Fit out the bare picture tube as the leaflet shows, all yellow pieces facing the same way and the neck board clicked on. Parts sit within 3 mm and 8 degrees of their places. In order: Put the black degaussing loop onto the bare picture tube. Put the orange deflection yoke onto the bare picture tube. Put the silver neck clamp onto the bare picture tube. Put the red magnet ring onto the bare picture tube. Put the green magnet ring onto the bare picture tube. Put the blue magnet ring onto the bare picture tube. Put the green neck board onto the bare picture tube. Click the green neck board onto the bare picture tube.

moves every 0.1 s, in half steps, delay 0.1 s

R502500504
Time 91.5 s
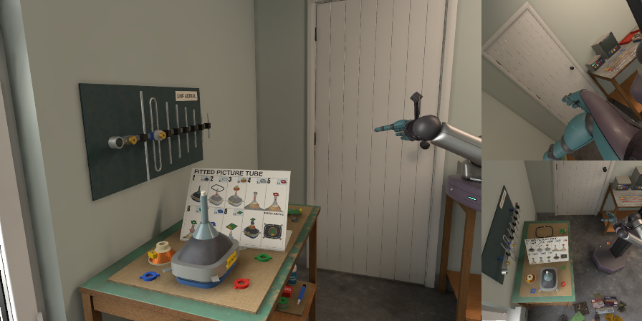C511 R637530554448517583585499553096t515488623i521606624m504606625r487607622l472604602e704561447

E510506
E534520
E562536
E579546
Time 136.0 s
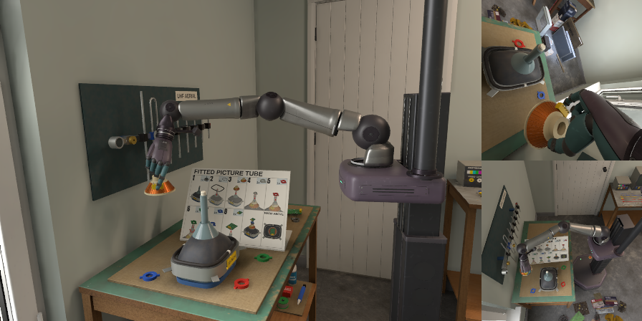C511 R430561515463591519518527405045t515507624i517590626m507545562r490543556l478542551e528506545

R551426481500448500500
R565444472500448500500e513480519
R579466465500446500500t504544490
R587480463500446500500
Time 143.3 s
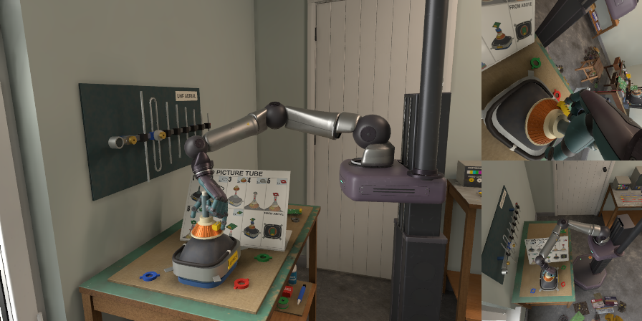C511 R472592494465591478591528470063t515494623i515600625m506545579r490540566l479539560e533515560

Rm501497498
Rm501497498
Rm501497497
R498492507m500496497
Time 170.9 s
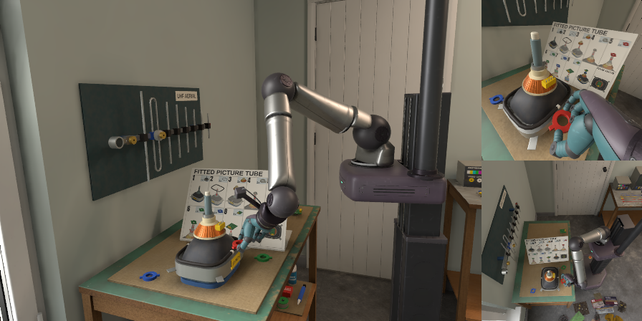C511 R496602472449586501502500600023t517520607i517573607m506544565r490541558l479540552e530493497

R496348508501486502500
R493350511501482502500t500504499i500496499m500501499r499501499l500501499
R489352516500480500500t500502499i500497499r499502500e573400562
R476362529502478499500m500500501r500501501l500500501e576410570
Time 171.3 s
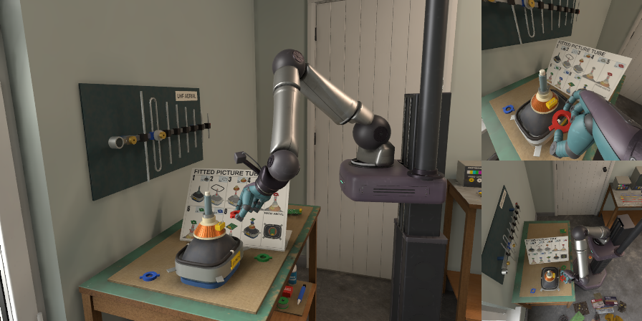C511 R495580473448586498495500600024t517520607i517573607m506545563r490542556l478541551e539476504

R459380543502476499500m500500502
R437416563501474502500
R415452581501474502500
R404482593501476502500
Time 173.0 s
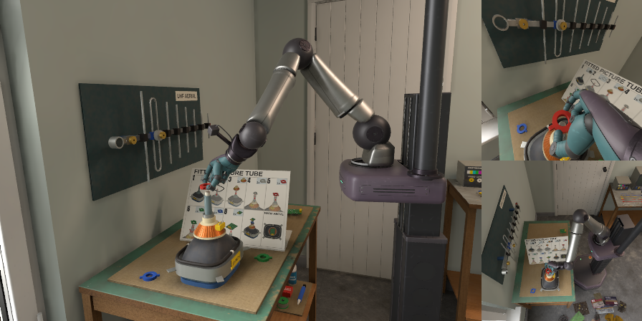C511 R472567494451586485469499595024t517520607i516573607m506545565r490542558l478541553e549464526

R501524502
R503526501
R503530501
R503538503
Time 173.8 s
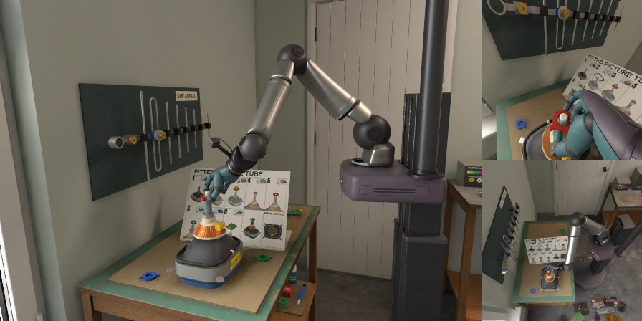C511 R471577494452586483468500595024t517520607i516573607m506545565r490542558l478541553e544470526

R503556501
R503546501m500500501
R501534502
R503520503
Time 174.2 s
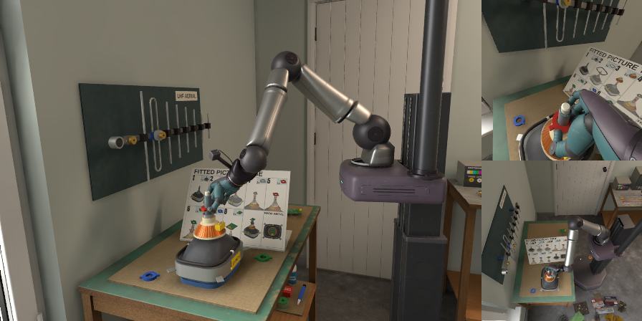C511 R471585494452586483468500595024t517520606i516574607m506545565r490542558l478541553e539475525

hold
hold
hold
hold
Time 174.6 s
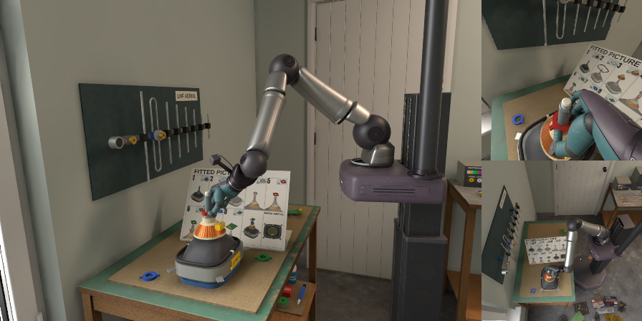C511 R472588494452586483468500595024t518520606i517573607m506545566r490542558l478541553e538477524

Rt500501500i500499500
Rt499500500i500500501
Rt500498500i500502500
Rt498496500i500504500
Rt498493504i499507504m500500502r500500502l500500502
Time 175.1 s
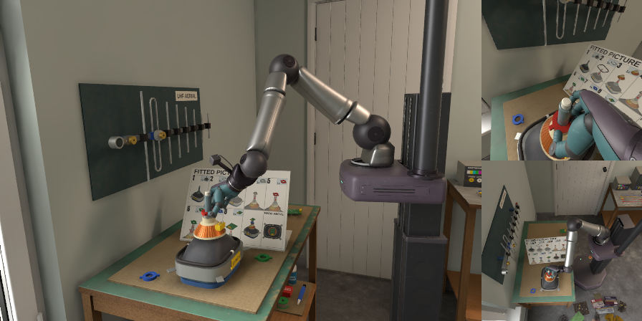C511 R472588494452586483468500595026t518518607i516575607m506545566r490542558l478541553e538477524

Rt498494505m500499506r500500503l501498503
Rt499496503m500500503r500498506l501498503
Rm500499505l501499503
R503494501m500500503l500500502
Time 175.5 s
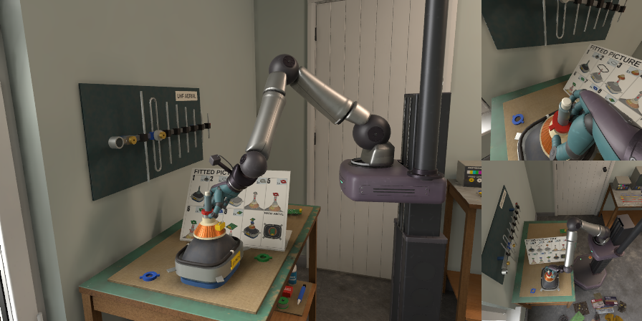C511 R472588494452586483468500595036t515512611i515581612m506544570r490541563l479539556e538477524

R505486503t500501500m500500503r500500502l500500502
R509472503m500500503r500500502l500500502e515484512
R519456506
R540456512500506500500m500500501l500500501
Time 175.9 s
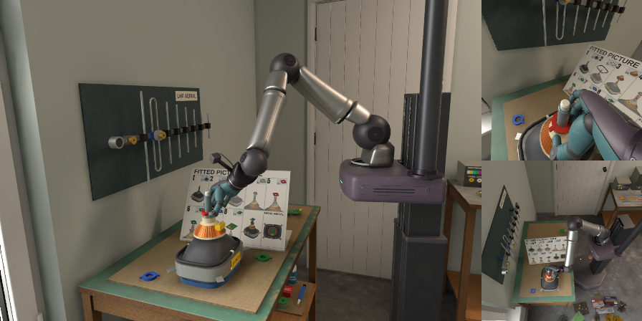C511 R472586494452586483468501595035t516513611i515581612m506544574r490540566l479539559e538476525

R568468520500514500500
R592498522500526500500
R604536522500536500500
R608566521500542500500
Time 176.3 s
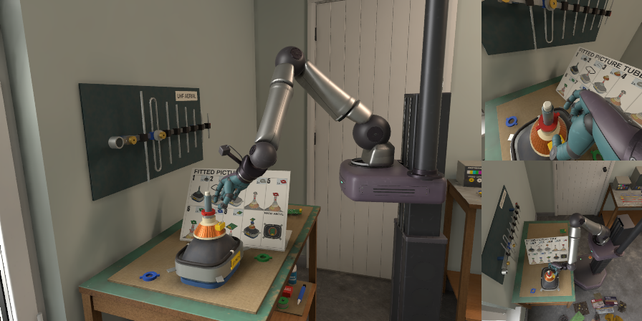C511 R481582497450586487475501597035t516513611i515581612m506544575r490540566l478539559e543471526

R607584519500546500500
R605592518502548499500
R605592518503548501500
R605594518503548501500
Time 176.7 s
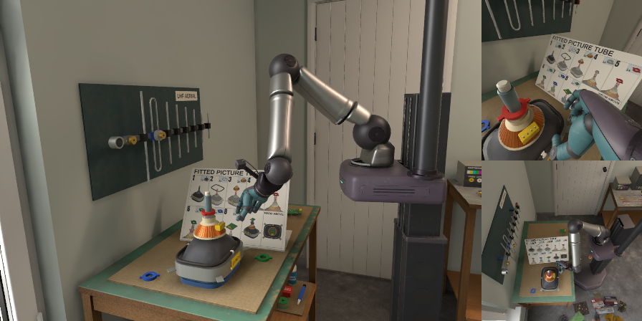C511 R497594500449586499498501600035t516513611i515581612m506544575r490540566l478539559e537477521

R603594519503548501500
R599596520500548500500
R591598521500544500500e452602476
R572594520500538500500
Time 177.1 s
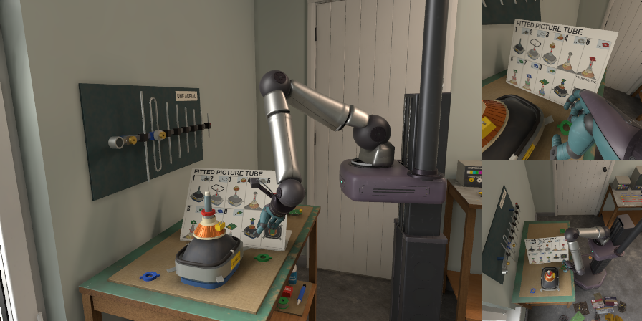C511 R512609503449585512523500597035t516513611i515581612m506544575r490540566l478539559e529490514

R549584522500530500500
R525564519500522500500
R513540513
hold
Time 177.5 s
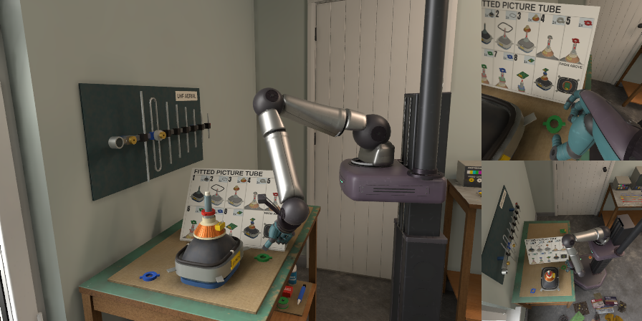C511 R519621506452585520538500592035t516513611i515581612m506544575r490540566l478539559e524503512

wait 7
R502500499
hold
hold
hold
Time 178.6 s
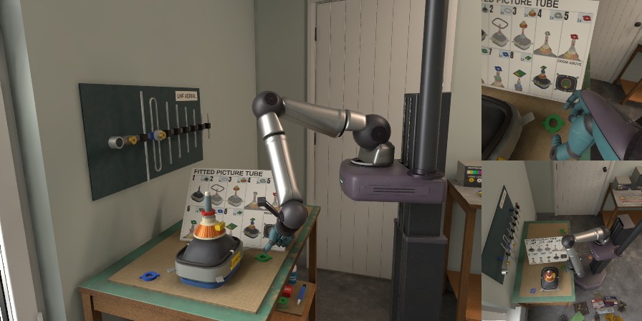C511 R520623507452586521540500592035t516513611i515581612m506544575r490540566l478539559e523505512

hold
R492516513
R484534522
R480548528
R481552525
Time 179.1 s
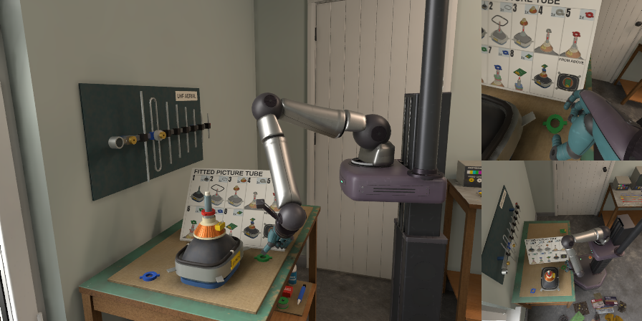C511 R518625508452586521540500592035t516513611i515581612m506544575r490540566l478539559e522507513

R485548520
R490544514
R495536510
R498528507
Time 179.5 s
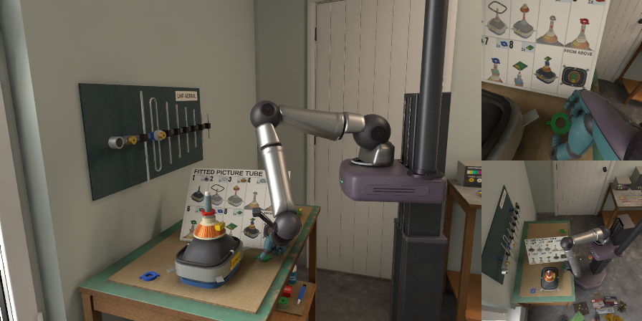C511 R516633511453586521540500592035t516513611i515581612m506544575r490540566l478539559e521513513

R499518504
hold
hold
Rt498500501
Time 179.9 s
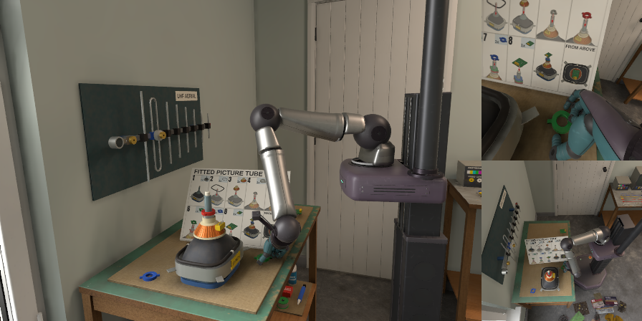C511 R515635511452585521539500592035t516513610i516582611m506544575r490540566l478539559e521515513

Ri499499501
Rt498499501
Rt499505497i500493497
Rt500506499i500498500
Rt499505500i500496500m500500498r500500499l501500499
Rt500506499i501494498m500500497r500500497l501500497
R503496501t500507498i501493497m500500497
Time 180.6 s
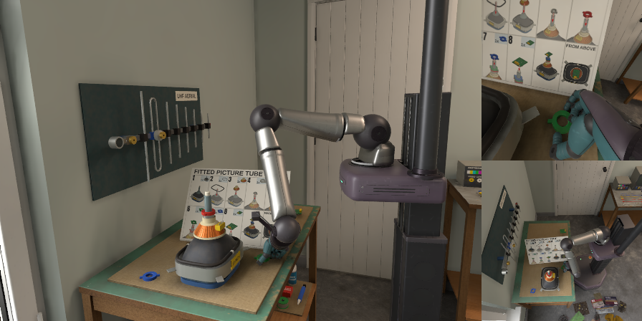C511 R515636511452585521540500592029t517516609i516578610m506544574r490540566l478539559e521516513

R503460501500494500500m500500497r500500497l501501497
R503414501500488500500t500507497i501495498m500500497r500500497l501501497
R503374501500480500500t500507497i501493498m500500497
R503356503500472500500m500500497r500500497l500500498
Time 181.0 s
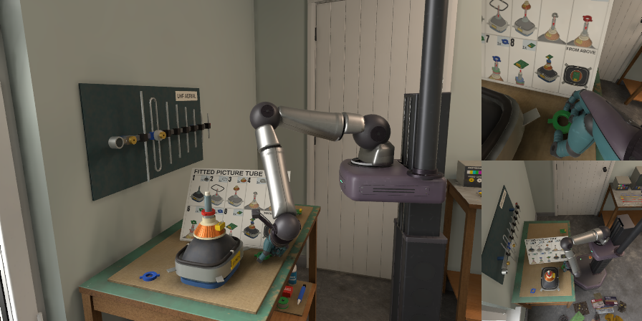C511 R515632511452586520538500593023t516520607i516574608m506544570r490540562l479540555e521512513

R501350504500464500500t501505498i501494498m500500497l500500498e556356534
R499348503500458500500t501506499m500500497r500501497
R499348503502454499500t501507499i501493498m500500497l500501498
R497348503503450501500i501494498m500500497r500501498
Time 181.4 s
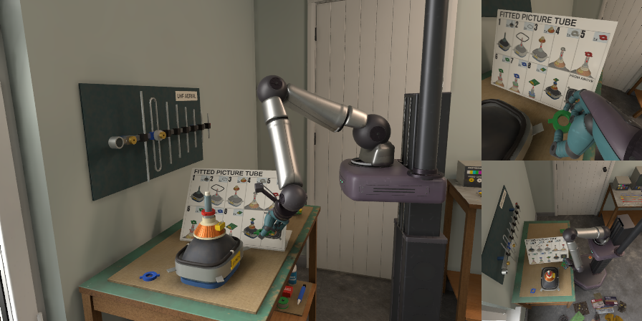C511 R515610511450586511522500598023t517520606i517573607m506544566r490540559l479540553e529490518

R494350502503448501500m500501498r500501498
R492352501501448502500t500505499i500496499m500501498l500501499
R487354500500448500500t500502499i500498499m500501500r499501499l500501500
R482358497500448500500m500500501r499501501l500500501
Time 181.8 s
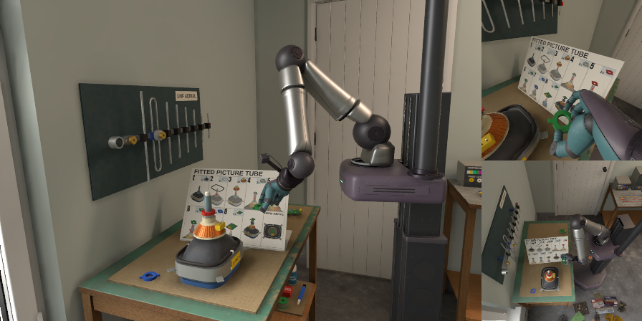C511 R513587510448586498496500600024t517520607i517573607m506545563r490542557l478541551e546467524

R465368490501446502500m500500502
R446382482501446502500l501499502
R416416469501446502500
R389448459501446502500m500499501r500499501e521496520
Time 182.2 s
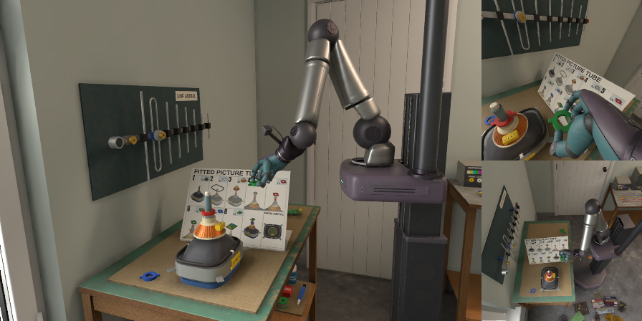C511 R509567509451586484469500595024t517520606i516574607m506545565r489543558l478541552e572449527

R372476452500448500500
R361492449500450500500t500503499i500496499
R364500450500452500500t500504499i501495499m500501499r500500499l500501499
R371510452501456502500t500505499m500501498r500501498
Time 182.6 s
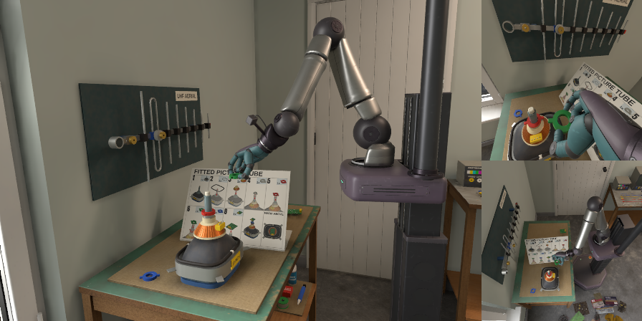C511 R492561501457586472445500583024t517520606i516574607m506544566r490542559l479540553e573450530

R396524460501464502500i501494499
R425536472499472503500t500506499r500501498l500501499
R459534484i501493498m500500499
Rt501508499i501492498
